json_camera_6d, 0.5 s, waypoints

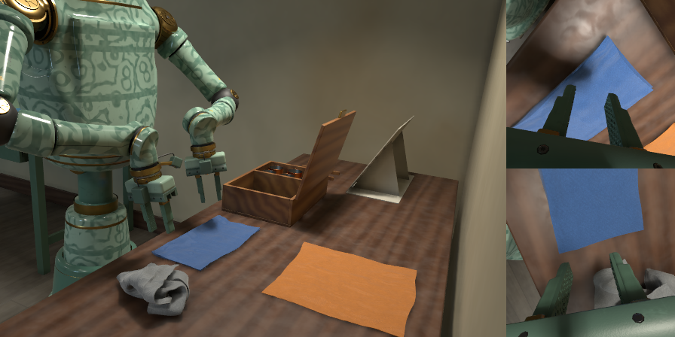R -217 136 1021, 17 94 29, 87 0 -50, 44. L -119 80 1229, 13 97 23, 99 -14 6, 35. Base. Camera 516, 7 -96 -28
{"right": {"position": [-0.217, 0.136, 1.021], "rotation": [0.471, -0.336, 0.816, 0.865, -0.003, -0.501], "gripper": 0.044}, "left": {"position": [-0.119, 0.080, 1.229], "rotation": [-0.087, -0.216, 0.972, 0.988, -0.143, 0.057], "gripper": 0.035}, "base": [0.000, 0.000, 0.000]}

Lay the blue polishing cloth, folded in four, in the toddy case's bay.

{"right": {"position": [-0.197, 0.116, 0.978], "rotation": [0.459, -0.457, 0.762, 0.875, 0.084, -0.477], "gripper": 0.059}, "left": {"position": [-0.125, 0.065, 1.193], "rotation": [-0.477, -0.211, 0.853, 0.877, -0.167, 0.450], "gripper": 0.039}, "base": [0.000, 0.000, 0.000]}
